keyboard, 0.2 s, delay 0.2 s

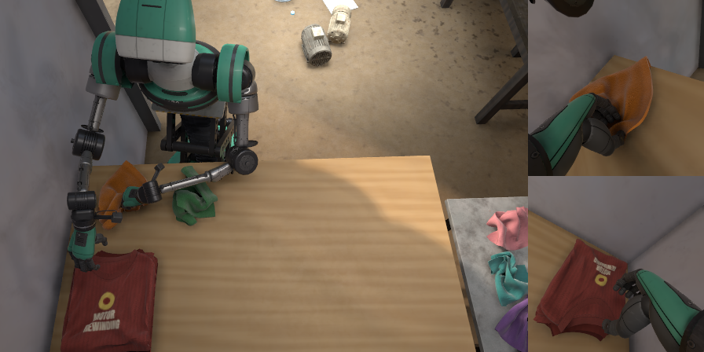R -508 1174 246, 0 100 -2, -23 -2 -97, 57, tips 15 11 124, 21 83 126, 4 83 125, -13 83 122, -27 86 110. L -468 1360 491, -1 100 0, 97 1 -24, 23, tips 16 -33 122, 21 -70 124, 4 -73 124, -13 -73 121, -28 -74 109. Base. Camera 2176, 0 92 40, 100 0 0

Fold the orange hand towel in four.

L> z31 thumb 0 5 0 index 0 -3 1 middle 0 -1 0 ring 0 -1 0
